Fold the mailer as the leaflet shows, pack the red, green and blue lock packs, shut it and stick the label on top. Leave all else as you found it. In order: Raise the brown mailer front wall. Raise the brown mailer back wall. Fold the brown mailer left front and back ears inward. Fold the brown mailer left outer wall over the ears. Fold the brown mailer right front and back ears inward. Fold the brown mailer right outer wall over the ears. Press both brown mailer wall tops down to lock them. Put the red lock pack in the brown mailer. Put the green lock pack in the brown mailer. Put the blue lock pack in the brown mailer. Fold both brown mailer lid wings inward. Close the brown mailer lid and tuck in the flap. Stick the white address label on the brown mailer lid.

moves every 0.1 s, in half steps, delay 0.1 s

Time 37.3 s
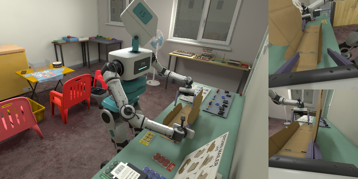C525 R605678476554534577582501442003e498637445 L612678539476556420408513537128e577639643

L548484513482480444500
L549488491488488465500
L551498470497496490500
L550510456504500518500
L541520455510500539500
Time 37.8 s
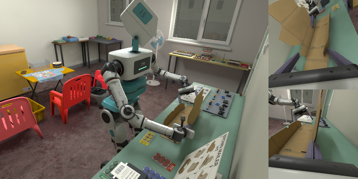C525 R605678476555534576581500441003e498637444 L625676537503551414414545524128e566642648

L523530467518510552500e581516411
L502538482521522560500e579514393
L485530490519534546460e573498395
L475512493510546521460e561484413
R500500500 L472502499502540504460
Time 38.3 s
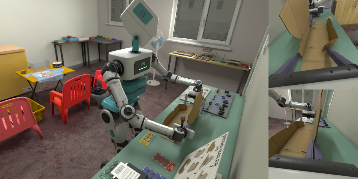C525 R605678476554534577582501442003e498637445 L627683531463557427411501546128e588644624

L473500507
L477500507500504500460
L484500498500500500480
L484500480
L472500461
